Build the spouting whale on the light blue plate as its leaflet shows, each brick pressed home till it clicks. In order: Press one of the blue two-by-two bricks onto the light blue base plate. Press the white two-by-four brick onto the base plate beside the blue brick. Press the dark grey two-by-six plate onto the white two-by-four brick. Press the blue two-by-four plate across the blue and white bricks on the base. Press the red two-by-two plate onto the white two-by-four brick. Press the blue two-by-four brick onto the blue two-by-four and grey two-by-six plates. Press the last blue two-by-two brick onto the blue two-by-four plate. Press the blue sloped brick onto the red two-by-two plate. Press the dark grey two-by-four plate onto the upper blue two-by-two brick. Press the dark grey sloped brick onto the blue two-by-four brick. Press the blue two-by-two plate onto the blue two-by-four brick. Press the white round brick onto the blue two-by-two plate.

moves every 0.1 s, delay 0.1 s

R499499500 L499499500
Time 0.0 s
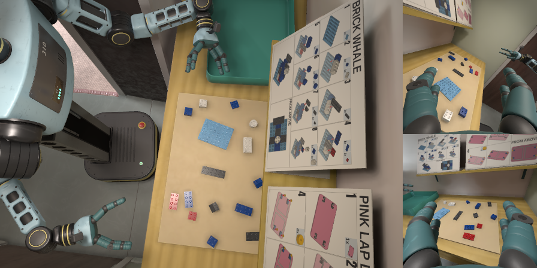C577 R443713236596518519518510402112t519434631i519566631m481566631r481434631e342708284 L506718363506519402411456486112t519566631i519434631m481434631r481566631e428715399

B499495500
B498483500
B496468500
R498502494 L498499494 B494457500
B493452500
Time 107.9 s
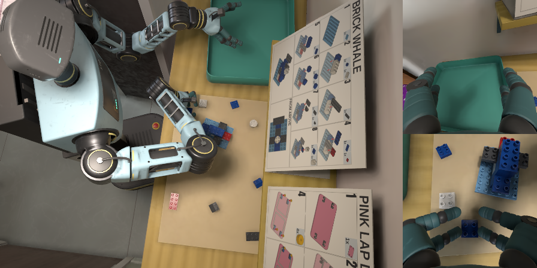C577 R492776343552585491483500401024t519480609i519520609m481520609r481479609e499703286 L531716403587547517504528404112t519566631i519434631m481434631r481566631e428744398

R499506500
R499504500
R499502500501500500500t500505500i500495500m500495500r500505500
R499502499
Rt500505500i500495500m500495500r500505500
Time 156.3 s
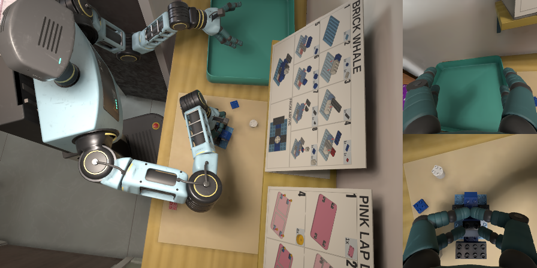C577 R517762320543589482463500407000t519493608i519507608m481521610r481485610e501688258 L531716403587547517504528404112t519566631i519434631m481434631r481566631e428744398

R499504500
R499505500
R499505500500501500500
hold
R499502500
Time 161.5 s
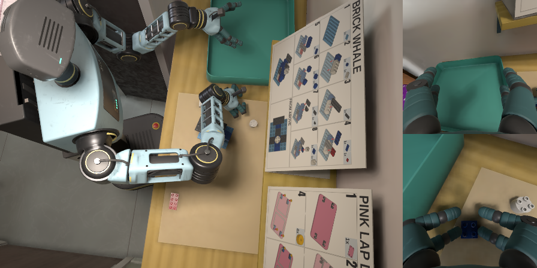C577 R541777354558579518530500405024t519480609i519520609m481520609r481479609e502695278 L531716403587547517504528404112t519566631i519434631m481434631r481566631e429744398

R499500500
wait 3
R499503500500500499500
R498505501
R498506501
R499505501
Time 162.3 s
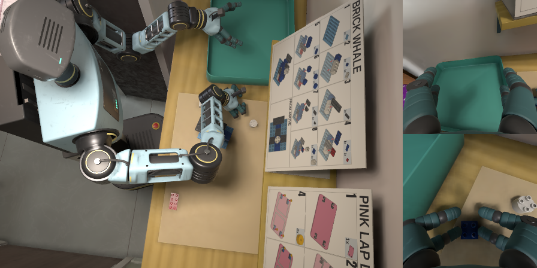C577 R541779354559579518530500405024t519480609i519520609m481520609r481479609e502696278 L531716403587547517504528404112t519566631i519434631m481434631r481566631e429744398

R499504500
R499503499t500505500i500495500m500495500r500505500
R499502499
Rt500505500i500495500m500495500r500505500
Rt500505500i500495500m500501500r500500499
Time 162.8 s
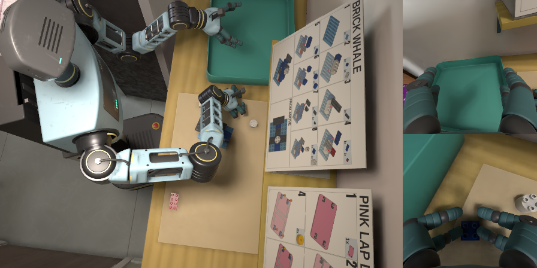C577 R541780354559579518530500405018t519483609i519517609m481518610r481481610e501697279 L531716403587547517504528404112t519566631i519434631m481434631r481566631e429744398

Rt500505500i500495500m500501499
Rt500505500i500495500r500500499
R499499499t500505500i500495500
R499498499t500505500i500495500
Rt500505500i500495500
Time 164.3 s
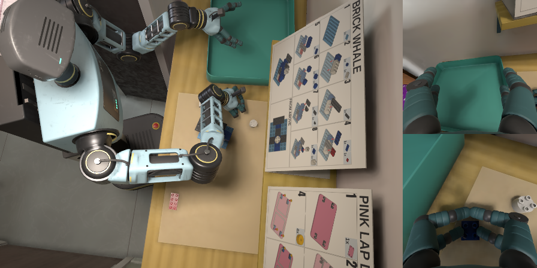C577 R541778354559579518530500405000t519494609i519507609m481519609r481482609e502695278 L531716403587547517504528404112t519566631i519434631m481434631r481566631e429744398

R499495499
R498489498500501500500t500501499
R496481492500504500500
R493475485500508500500
R489470474500514500500
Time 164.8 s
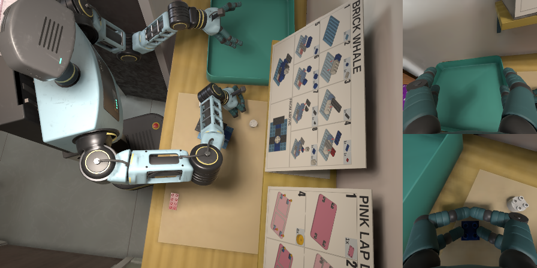C577 R540772352560579516526500403000t519494609i519507609m481519609r481482609e502693276 L531716403587547517504528404112t519566631i519434631m481434631r481566631e429744398

R486467465500519500500t500501499i500498499
R483468459500522500500
R481472457499523501500
R481478456499524501500
R481483456499524501500i500499498e498492482
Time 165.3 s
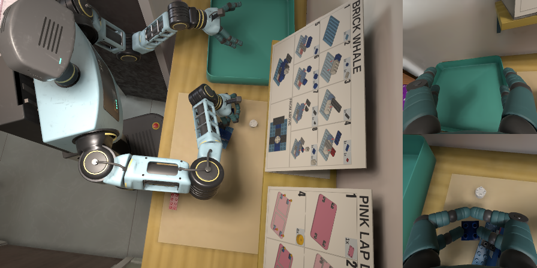C577 R533759334561579498495501400000t519494609i519507609m481519609r481482609e502687265 L531716403587547517504528404112t519566631i519434631m481434631r481566631e429744398

R481491457499524500500
R481499460499522500500t500500499
R485508468499518500500
R489515476499513500500i500498499
R493517486499508500500t500501500
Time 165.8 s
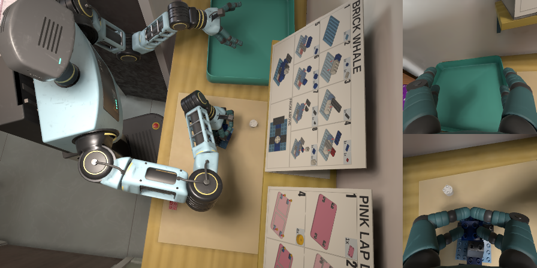C577 R526759319558579481468500405000t519494608i519507608m481519609r481482609e501687259 L531716403587547517504528404112t519566631i519434631m481434631r481566631e428744398

R496515493
R498510498500502500500
hold
R499502500
Rt500501499
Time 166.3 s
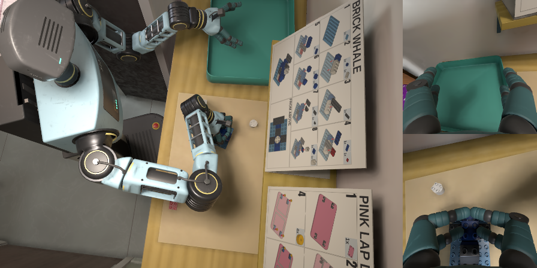C577 R525764316557579477463500407000t519494609i519507608m481519609r481482609e501690259 L531716403587547517504528404112t519566631i519434631m481434631r481566631e428744398

hold
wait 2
R496501501
R494503502
R494505502500501501500
R497505502
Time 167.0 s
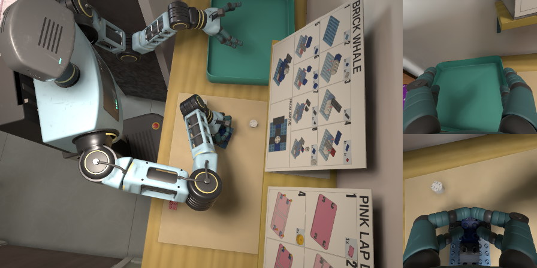C577 R524765317557579477463500407000t519494608i519507608m481519609r481482609e501691260 L531716403587547517504528404112t519566631i519434631m481434631r481566631e428744398

R499504501
R499503500
hold
hold
Rm500497499
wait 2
R499502500
R499505500i500498499
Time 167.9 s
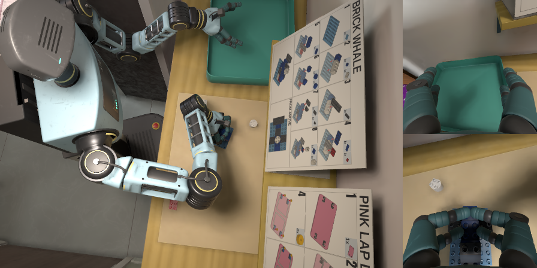C577 R524767317556580477462500408000t519494608i519507608m481518609r481482609e501692261 L531716403587547517504528404112t519566631i519434631m481434631r481566631e428744398

R499508500
R499510499
R500511499
R499511500
R499511500
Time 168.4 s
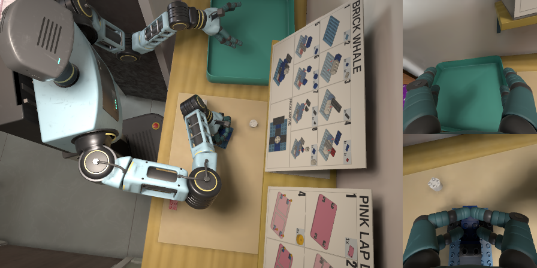C577 R524768317556580477462500408000t519494608i519507608m481519608r481482607e501692261 L530716403587547517504528404112t519566631i519434631m481434631r481566631e428744398

R499511500
hold
Rm500497501
hold
Rr500502501
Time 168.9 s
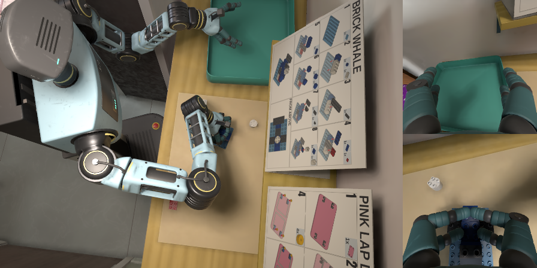C577 R524768317555580477462500408000t519494608i519507608m481519606r481483606e501693261 L530716403587547517504528404112t519566631i519434631m481434631r481566631e429744398

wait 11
R498507500
R498503500
R498500499t500497500i500502500m500498502r500501502
R498498499499500498500t500490501i500509501m500500502r500499502
R499497500t500486501i500513501m500501502r500498502
R499496500i500512500r500497501
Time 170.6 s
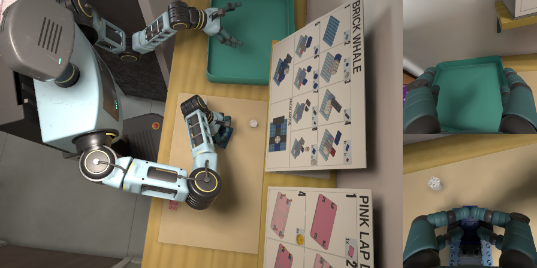C577 R524768317555580477462500408007t519488609i519511609m481519608r481482608e501692260 L531716403587547517504528404112t519566631i519434631m481434631r481566631e429744398

R500494500t500494500i500507500m500502501r500497501
R502491500500501499500r500498501
R510488503500504499500m500501500
R520487506500509499500
R534491510499514500500
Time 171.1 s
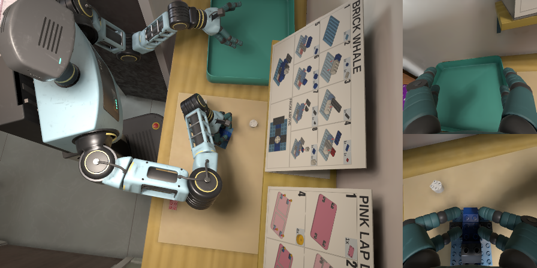C577 R526764317556579475459500409025t519480609i519520609m481521609r481479609e501691262 L531716403587547517504528404112t519566631i519434631m481434631r481566631e429744398

R543498512499518500500
R549505514500520499500r500501500
R550511514501520499500
R545515513501518499500
R538517511500516499500
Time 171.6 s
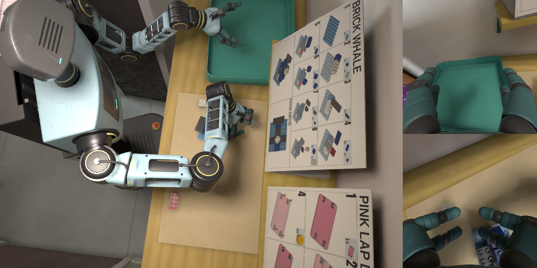C577 R546766323546579460435499424025t519480609i519520609m481521609r481480609e502695278 L531716403587547517504528404112t519566631i519434631m481434631r481566631e429744398

R529516509500512499500
R522515507500509498500
R514514504501506498500
R508511502
R503508500
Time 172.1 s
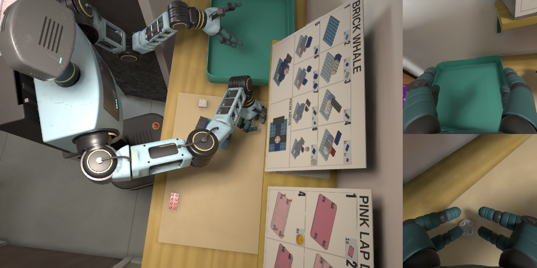C577 R557772326539579453424499435025t519480609i519520609m481521609r481480609e499700290 L531716403587547517504528404112t519566631i519434631m481434631r481566631e429744398

hold
R499502499500500500500
hold
hold
hold
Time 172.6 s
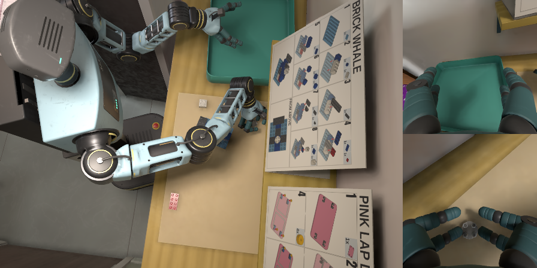C577 R558774326539579453423500436025t519480609i519520609m481521609r481480609e498701292 L531716403587547517504528404112t519566631i519434631m481434631r481566631e428744398

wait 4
R499499499
hold
hold
R499502500500501499500
R499505500
R498506500
R498505500
R499503500
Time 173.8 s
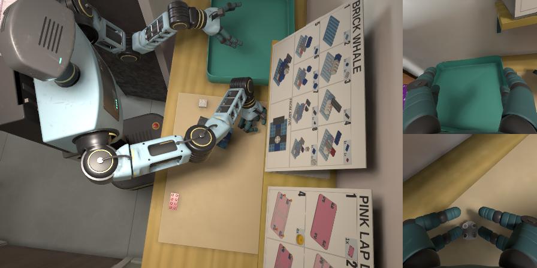C577 R558776326539579452423500437025t519480609i519520609m481521609r481480609e497702293 L531716403587547517504528404112t519566631i519434631m481434631r481566631e428744398

Rt500505500i500495500m500495500r500505500
R499501500
Rt500505500i500495500m500495500r500505500
Rt500505500i500495500m500500499r500501500
Rt500505500i500495500m500500499
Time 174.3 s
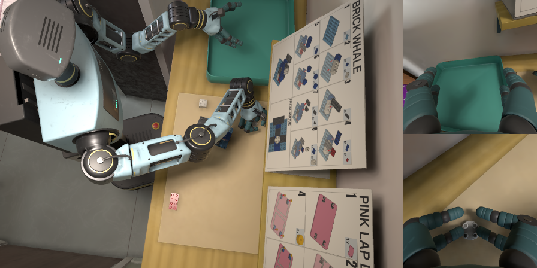C577 R558777326539579452423500437015t519485609i519516609m481518610r481482610e497703294 L530716403587547517504528404112t519566631i519434631m481434631r481566631e428744398

R499500499t500505500i500495500
R499499499t500505500i500495500r500500499
R498498499t500505500i500495500
Rt500505500i500495500
R499497499t500504500i500495500
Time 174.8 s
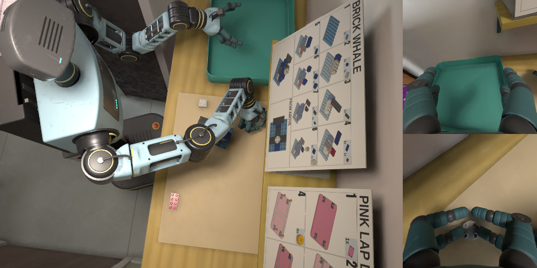C577 R558777326539579452423500437001t519492609i519509609m481519609r481483609e497702294 L531716403587547517504528404112t519566631i519434631m481434631r481566631e428744398

R499497499t500503497i500495496m500494496r500506496
R499496499t500504495i500493493m500491494r500509494
R499496500t500500498i500499497m500496498r500504498
R499494500i500500499m500497499r500503499
R499494500
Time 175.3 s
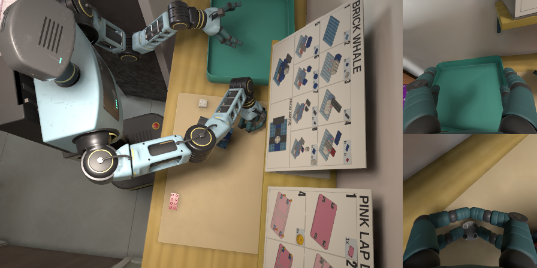C577 R558776326539579452423500437000t519494608i519506608m481519609r481483609e497702293 L531716403587547517504528404112t519566631i519434631m481434631r481566631e428744398

R499495499
hold
hold
hold
R497495499
R495491498500499500500
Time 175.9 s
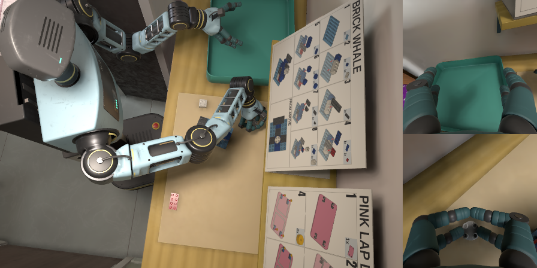C577 R558774326539579452423500437000t519494608i519507608m481519609r481483609e498701292 L531716403587547517504528404112t519566631i519434631m481434631r481566631e428744398

R489484496500496500500
R482479493500492500500
R470473489500488500500
R461469487500484500500
R453469484500482501500
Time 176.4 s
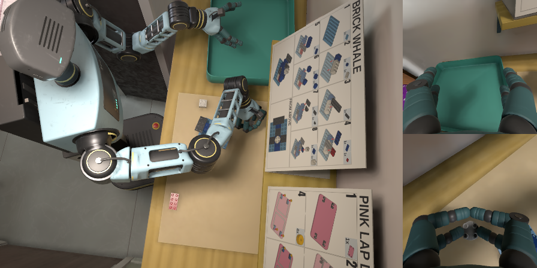C577 R552767324544579456428501430000t519494608i519507608m481519609r481483609e501696282 L531716403587547517504528404112t519566631i519434631m481434631r481566631e428744398

R450471484500481501500
R452478485499482501500e499480463
R457486486499483501500e497486470
R465495489499486501500
R473502492499490502500
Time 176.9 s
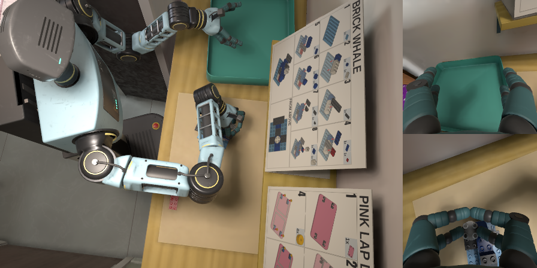C577 R531756318555579472453501412000t519494608i519507608m481519609r481483609e501687261 L531716403587547517504528404112t519566631i519434631m481434631r481566631e428744398

R482507495499494501500
R489510497500497501500
R495508499
R498505500
hold
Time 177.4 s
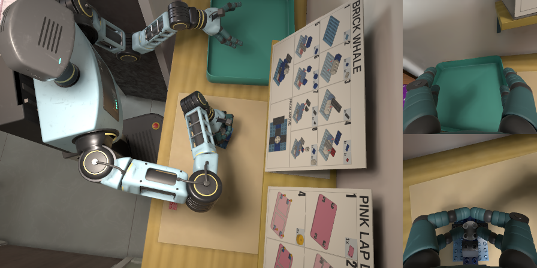C577 R525759316556579476460500408000t519494608i519507608m481519609r481483609e501688259 L531716403587547517504528404112t519566631i519434631m481434631r481566631e428744398

hold
hold
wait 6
R496502502500499500500
R494504503
R495505503
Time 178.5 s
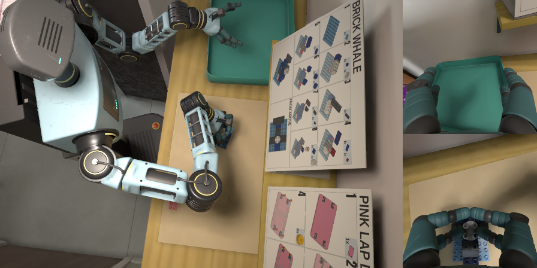C577 R524760317556579476461500408000t519494608i519507608m481519609r481483609e501688259 L531716403587547517504528404112t519566631i519434631m481434631r481566631e428744398

R497505501
R498504500
hold
R499501500
hold
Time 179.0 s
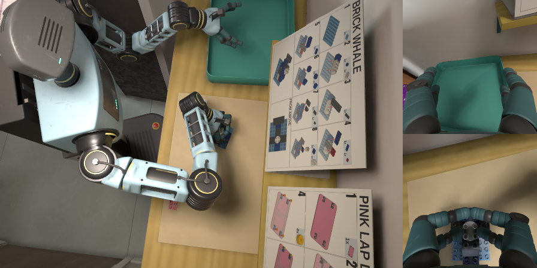C577 R524761317556579476461500408000t519494608i519507608m481519609r481483609e501689260 L531716403587547517504528404112t519566631i519434631m481434631r481566631e428744398

hold
hold
hold
R499502500
R499505500
R499508500
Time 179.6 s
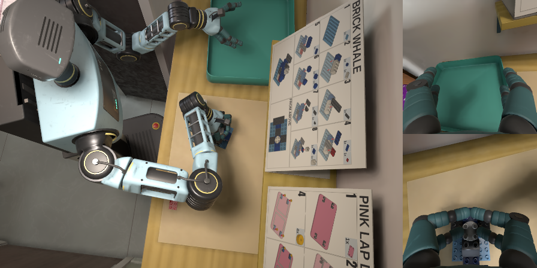C577 R524762317556579476461500408000t519494608i519507608m481519609r481483609e501690260 L531716403587547517504528404112t519566631i519434631m481434631r481566631e428744398

R499510500
R499510500
R499511500
R498512500
R498512500m500497500
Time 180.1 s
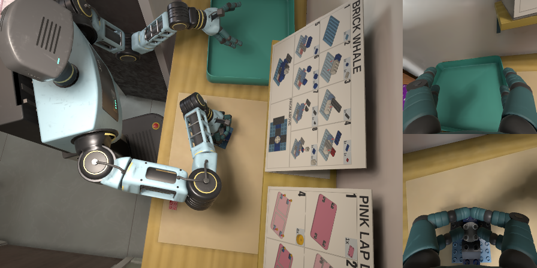C577 R524763317556580477461501408000t519494608i519507608m481519607r481483607e501690260 L530716403587547517504528404112t519566631i519434631m481434631r481566631e428744398

hold
hold
hold
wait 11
R498507499
R498503499
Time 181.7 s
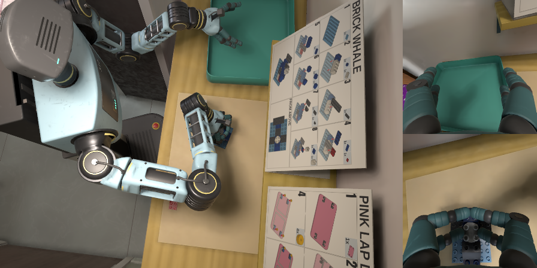C577 R524763317555580477461501408000t519494608i519507608m481520606r481483607e501690260 L530716403587547517504528404112t519566631i519434631m481434631r481566631e428744398

R498500499t500497500i500503500m500497501r500501501
R498498500t500491501i500509501m500499502r500499502
R498497500t500487501i500512501m500501502r500497502
R499496500i500511501r500497501
R499494500r500497501
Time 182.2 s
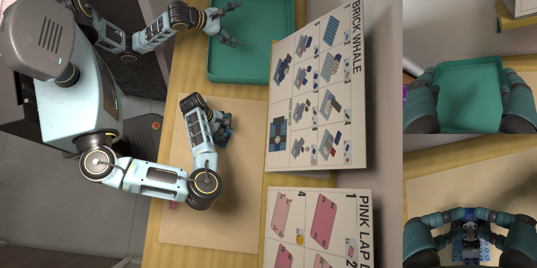C577 R524762317556580476461500408019t519482609i519517609m481520609r481481609e501690260 L531716403587547517504528404112t519566631i519434631m481434631r481566631e429744398

R499490500t500495500i500506500m500504500r500495500
R497483500t500486508i500515508m500514508r500486508
R494475500t500479518i500522520m500522520r500479520
R486467501t500482518
R476463501i500512512r500488512
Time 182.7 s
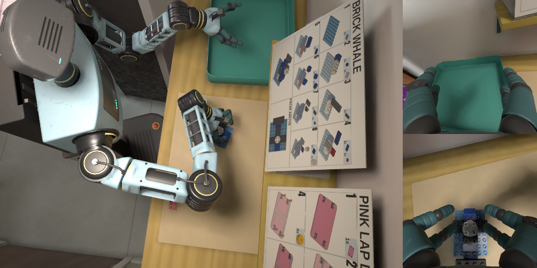C577 R522754317556579477461500408061t519461625i519538625m481538625r481462625e501686258 L531716403587547517504528404112t519566631i519434631m481434631r481566631e428744398

R462464503t500496504m500505504e503480509
R453469504e504471519 Le501500499
R451478504499500500500r500499501e504467528
R456486503e503470528
R468493502e501478524
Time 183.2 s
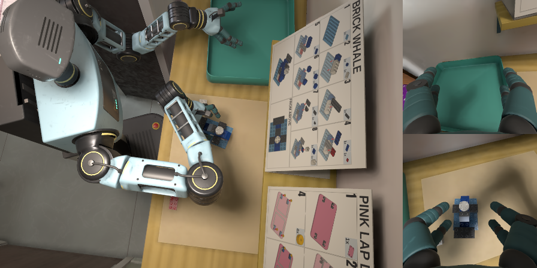C577 R506742319557579477461501408069t519457629i519543629m481543629r481457629e502677263 L531716403587547517504528404112t519566631i519434631m481434631r481566631e429744397

R480497501e500485517
hold
hold
hold
hold
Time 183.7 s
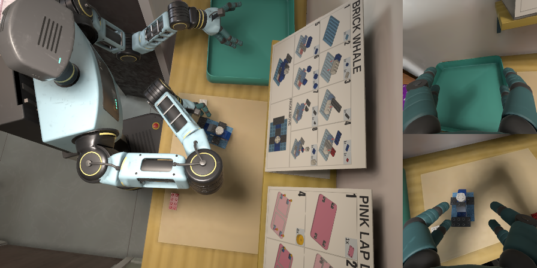C577 R499741319556579476461500408069t519457629i519543629m481543629r481457629e502671270 L531716403587547517504528404112t519566631i519434631m481434631r481566631e428744397

hold
hold
hold
hold
hold
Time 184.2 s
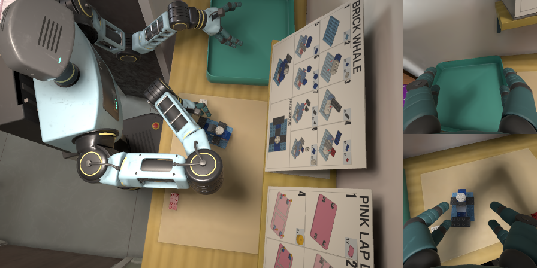C577 R499741319556579476461500408069t519457629i519543629m481543629r481457629e502671270 L531716403587547517504528404112t519566631i519434631m481434631r481566631e428744397

hold
hold
hold
hold
hold
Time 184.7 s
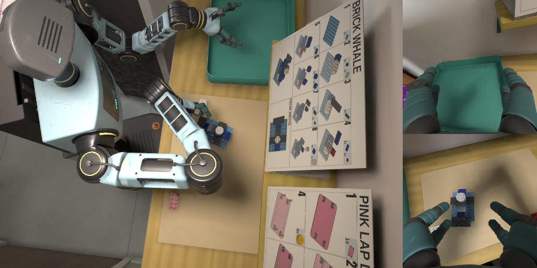C577 R499741319556579476461500408069t519457629i519543629m481543629r481457629e502671270 L531716403587547517504528404112t519566631i519434631m481434631r481566631e428744397

done
